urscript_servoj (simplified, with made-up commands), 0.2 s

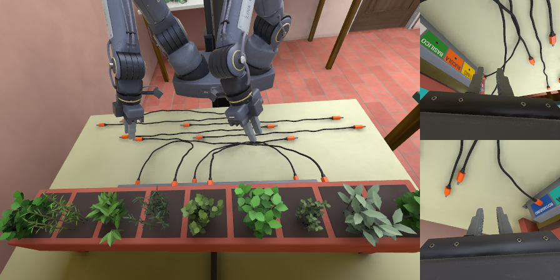R joints -19 25 -27 115 -52 34 88, 460 -321 123, 25 -33 -91, 79 61 0, 24. L joints -52 49 -35 94 -22 49 93, 506 88 138, 24 34 -91, -81 58 0, 24. Torso joints 504. Base. Camera 868 2 583, -61 -9 -78, -1 99 -10
right: servoj([-0.3391, 0.4319, -0.4781, 1.9985, -0.9026, 0.5931, 1.5281])
right: rq_move(200)
left: servoj([-0.9068, 0.8484, -0.6178, 1.6473, -0.3853, 0.8559, 1.6265])
left: rq_move(200)
set_torso([0.504])
set_base([0.000, 0.000, 0.0000])

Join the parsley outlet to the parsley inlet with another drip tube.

right: servoj([-0.3543, 0.4462, -0.5048, 2.0272, -0.9213, 0.6167, 1.6898])
left: servoj([-0.9019, 0.8224, -0.6879, 1.7597, -0.3762, 0.8061, 1.7201])
set_base([0.000, 0.000, 0.0001])
